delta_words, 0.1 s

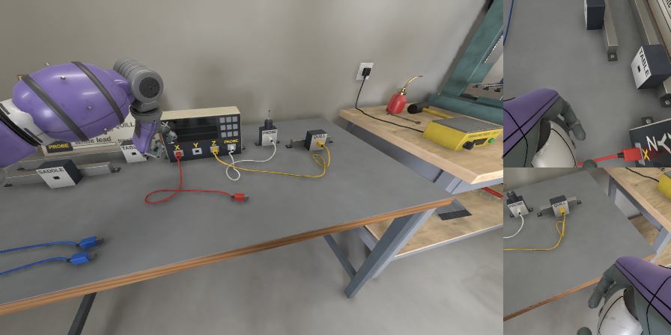R 335 127 175, -59 79 -14, 37 43 83, 15, tips 17 26 107, 17 68 108, 6 44 75, -10 40 66. L -261 269 487, 28 76 58, 73 -56 38, 16, tips 17 -26 107, 17 -69 108, 7 -43 74, -10 -40 66. Base. Camera 380, 0 58 82, 100 0 0

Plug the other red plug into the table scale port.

R right 0t500499500i500501500m500500500r500500500 L right 0 close 14t501485505i504509503m499503490r500502493 B500500500
